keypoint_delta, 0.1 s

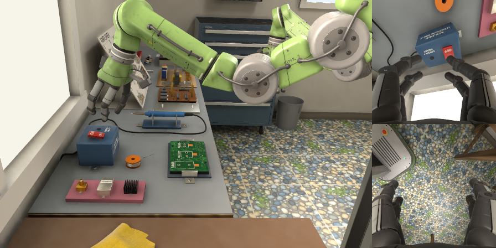R 330 357 1173, -10 99 1, -60 -7 80, 126, tips 18 -74 147, 18 74 147, -18 74 147, -18 -74 147. L -200 317 753, -34 94 8, -34 -4 -94, 44, tips 18 30 147, 18 -30 146, -18 -30 146, -18 30 147. Base. Camera 453, 2 42 91, 100 -4 0

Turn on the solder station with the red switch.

R500500500 L475504496507503491476491507t500500500i500499500m500499500r500501500 B500500500
